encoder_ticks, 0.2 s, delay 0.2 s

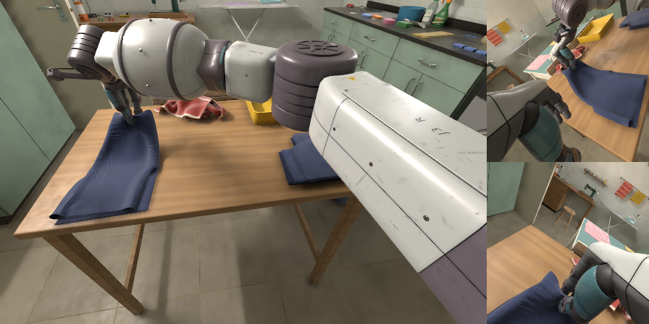R joints 127 0 -90 64 54 -74 70, 927 228 108, 5 0 -100, 100 0 5, 0, tips 21 38 153, 29 59 154, 5 58 153. L joints 92 80 -41 102 98 -71 -16, 697 490 177, 0 0 -100, -82 58 0, 59, tips 21 -19 153, 30 -98 155, 6 -98 155. Torso joints 288. Base. Head -10 42. Camera 258 -15 464, 73 -13 -67, -17 -99 0
3489,2049,1021,2781,2659,1208,2844,0,21,38,153,29,59,154,5,58,153,3094,2957,1580,3205,3160,1246,1861,59,21,-19,153,30,-98,155,6,-98,155,288,0,0,2048,1935,2525

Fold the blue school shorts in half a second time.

3518,2074,1015,2868,2648,1173,2896,0,26,77,138,28,37,142,7,48,148,3095,2956,1580,3205,3160,1245,1862,60,21,-18,153,30,-98,155,6,-98,155,288,0,0,2048,1935,2525
